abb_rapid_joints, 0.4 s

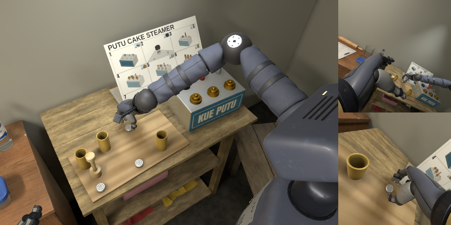R joints 104 25 -124 90 61 -55 91, 640 -133 50, 0 0 -100, 98 -19 0, 42, tips 15 18 124, 24 75 125, 7 75 125, -10 40 66, -22 39 60. L joints 28 42 49 133 100 -97 73, 349 292 401, 22 -92 -32, -97 -18 -16, 96, tips 15 12 123, 21 -106 124, 4 -106 125, -13 -107 122, -28 -104 102. Torso joints 624. Camera 133 315 859, 38 -54 -75, -80 -59 2
T_ROB_R: MoveAbsJ [103.5,25.3,-124.1,89.8,61.4,-55.4,91.0], vmax, fine, tool0;
T_ROB_R: g_MoveTo 41.6;
T_ROB_R: Set_thumb [15.1,18.4,124.0];
T_ROB_R: Set_index [23.8,75.0,125.4];
T_ROB_R: Set_middle [6.5,75.0,125.1];
T_ROB_R: Set_ring [-9.9,40.4,65.9];
T_ROB_R: Set_little [-21.5,38.9,59.8];
T_ROB_L: MoveAbsJ [27.9,42.2,48.6,133.4,100.2,-96.6,73.3], vmax, fine, tool0;
T_ROB_L: g_MoveTo 96.0;
T_ROB_L: Set_thumb [15.0,12.0,123.1];
T_ROB_L: Set_index [21.1,-105.7,124.2];
T_ROB_L: Set_middle [4.0,-106.2,125.3];
T_ROB_L: Set_ring [-12.6,-106.9,121.5];
T_ROB_L: Set_little [-28.2,-104.4,102.2];
Set_torso [623.6];

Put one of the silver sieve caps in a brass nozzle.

T_ROB_R: MoveAbsJ [100.8,24.9,-124.4,88.8,58.6,-54.5,92.7], vmax, fine, tool0;
T_ROB_R: g_MoveTo 32.1;
T_ROB_R: Set_thumb [15.1,22.4,124.0];
T_ROB_R: Set_index [23.8,70.0,125.4];
T_ROB_R: Set_middle [6.5,70.0,125.1];
T_ROB_R: Set_ring [-10.0,40.6,65.9];
T_ROB_R: Set_little [-21.3,38.9,60.1];
T_ROB_L: MoveAbsJ [27.9,42.2,48.7,133.5,100.3,-96.6,73.4], vmax, fine, tool0;
